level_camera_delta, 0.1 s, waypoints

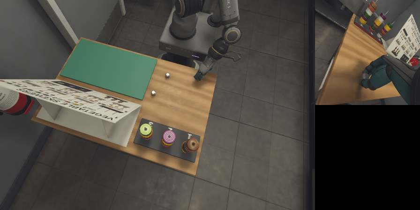R 217 672 387, 0 100 0, -76 0 -65, 15, tips 13 24 104, 18 51 106, 3 52 105. Base. Camera 690, 1 94 34, 100 -1 0

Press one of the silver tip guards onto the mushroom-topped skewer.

R497436487500500500485t501513496i499491497m500497499 B500500500
